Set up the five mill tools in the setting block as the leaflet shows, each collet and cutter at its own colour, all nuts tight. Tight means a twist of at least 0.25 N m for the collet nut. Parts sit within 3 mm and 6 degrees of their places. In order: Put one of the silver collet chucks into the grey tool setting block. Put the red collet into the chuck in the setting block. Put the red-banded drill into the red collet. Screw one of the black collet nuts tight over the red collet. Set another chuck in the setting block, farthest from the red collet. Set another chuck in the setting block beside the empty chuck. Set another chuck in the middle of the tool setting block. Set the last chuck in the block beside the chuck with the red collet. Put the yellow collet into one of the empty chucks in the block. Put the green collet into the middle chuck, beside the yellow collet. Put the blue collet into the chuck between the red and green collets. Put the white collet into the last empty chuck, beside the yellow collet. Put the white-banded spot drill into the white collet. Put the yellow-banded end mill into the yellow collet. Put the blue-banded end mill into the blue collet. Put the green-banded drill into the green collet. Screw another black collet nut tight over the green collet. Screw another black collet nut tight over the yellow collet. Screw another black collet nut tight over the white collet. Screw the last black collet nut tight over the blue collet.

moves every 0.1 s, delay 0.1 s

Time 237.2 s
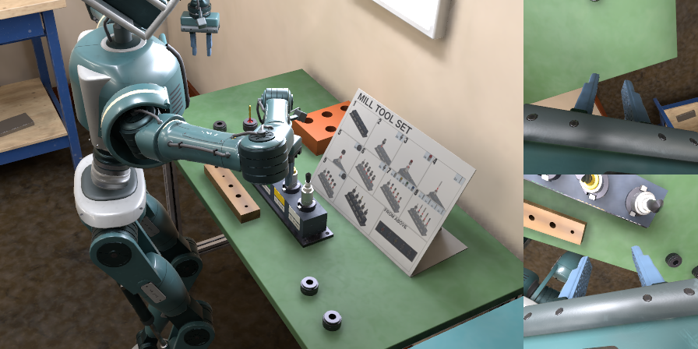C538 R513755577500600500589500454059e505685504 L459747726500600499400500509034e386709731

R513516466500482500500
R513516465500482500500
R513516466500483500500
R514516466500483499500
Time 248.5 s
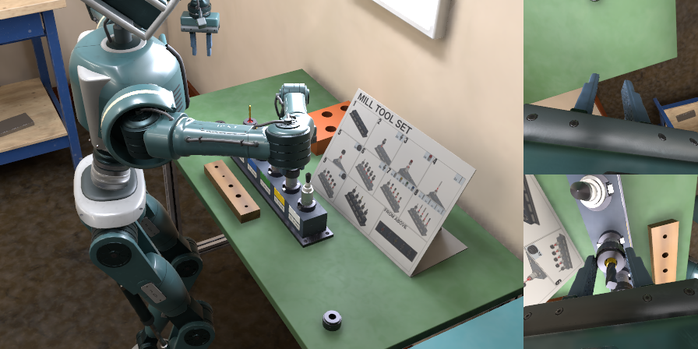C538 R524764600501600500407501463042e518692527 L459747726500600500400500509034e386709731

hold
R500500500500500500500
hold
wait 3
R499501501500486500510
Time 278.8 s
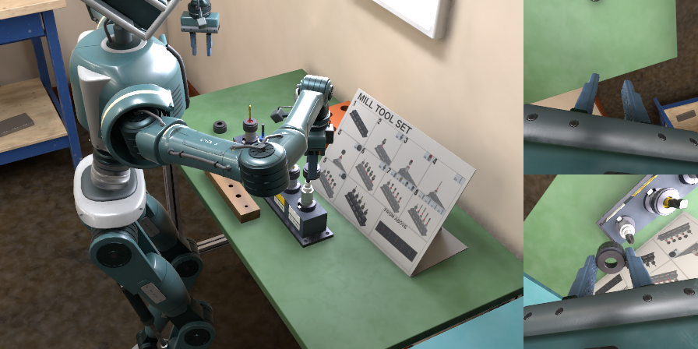C538 R534744575500600500497500600041e507690506 L459747726500600500400500509034e386709731

R498507513501491500500
R498505506
R499502502500499500500
hold
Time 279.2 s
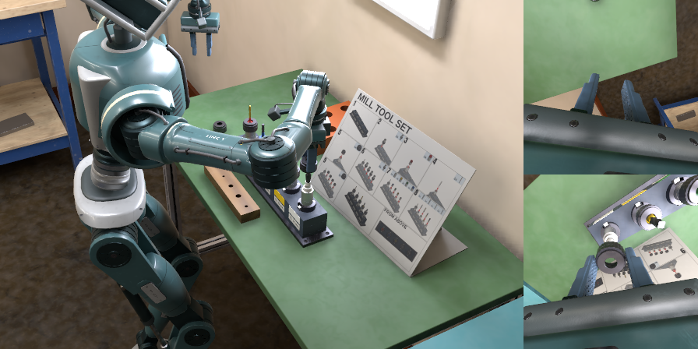C538 R533746582500600500483500599041e510690511 L459747726500600500400500509034e386709731

hold
R501507499
R501515498
R500519498e500505499
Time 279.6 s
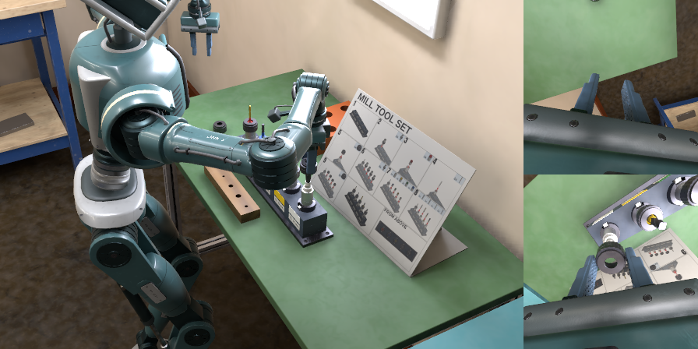C538 R533748582500600500483500599041e511691511 L459747726500600500400500509034e386709731

R500520499e501506501
R500519500e501505501
R500517500e501506501
R500509500
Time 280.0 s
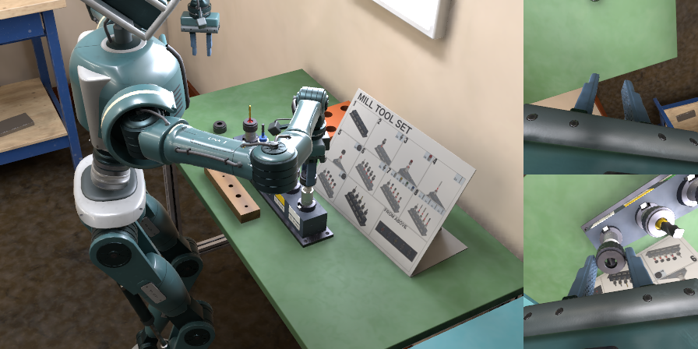C538 R533757582500600500483500599041e511694511 L459747726500600500400500509034e386709731

R500502500
hold
hold
R499504500
R499508501
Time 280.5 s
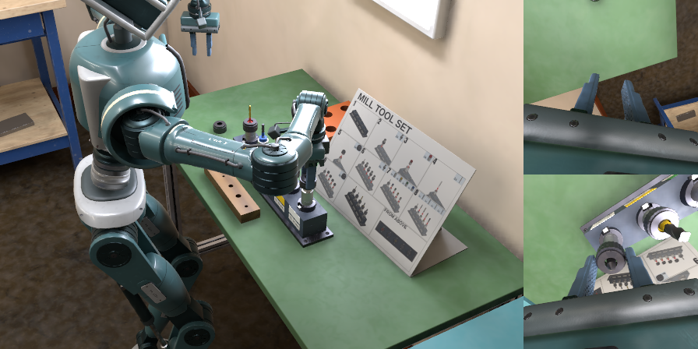C538 R533759582500600500483500599041e511695511 L459747726500600500400500509034e386709731

R499509501
R500508500
R500505500
hold
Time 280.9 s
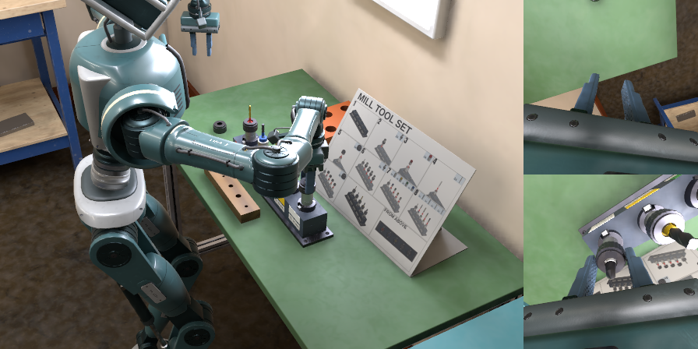C538 R532762582500600500483500599041e511697511 L459747726500600500400500509034e386709731

R500500500
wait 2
R500502500
R500504500500502500500
R500504500500513500500
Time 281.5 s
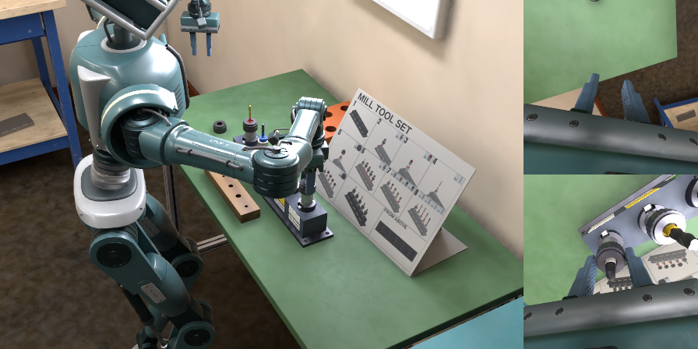C538 R533763582500600501483500599041e511697511 L459747726500600500400500509034e386709731

R500504499500526500500
R500502500500539500500
R499501500500548500500
R499501500500551500500e500499500
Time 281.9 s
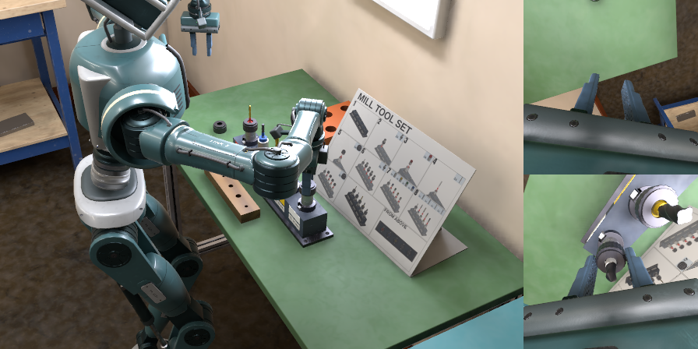C538 R533764582501600500528500596041e511698511 L459747726500600500400500509034e386709731

R499501500500552500500
R499501500500552500500
R499501500500552500500
R499501500500553500500e500498500
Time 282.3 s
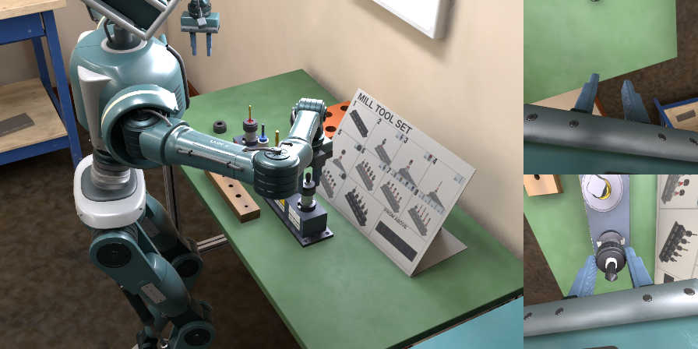C538 R533764582501600500587499549041e511698511 L459747726500600500400500509034e386710731

R499501500500552500500
R499501500500552500500
R499501499500552500500
R499500499500552500500
